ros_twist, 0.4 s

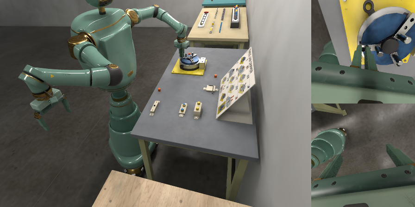R 162 -579 274, 0 0 -100, 0 -100 0, 110. L 341 459 103, 0 1 -100, 99 -15 -1, 9. Base. Camera 855 -909 805, -40 67 -63, 89 44 -10

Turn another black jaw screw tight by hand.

right_twist: {linear: {x: 0.000, y: 0.000, z: 0.000}, angular: {x: 0.00, y: 0.00, z: 0.00}}
right_gripper: {position: 0.110}
left_twist: {linear: {x: 0.000, y: 0.000, z: 0.000}, angular: {x: -0.02, y: -0.01, z: -2.24}}
left_gripper: {position: 0.000}
cmd_vel: {linear: {x: 0.000, y: 0.000}, angular: {z: 0.000}}
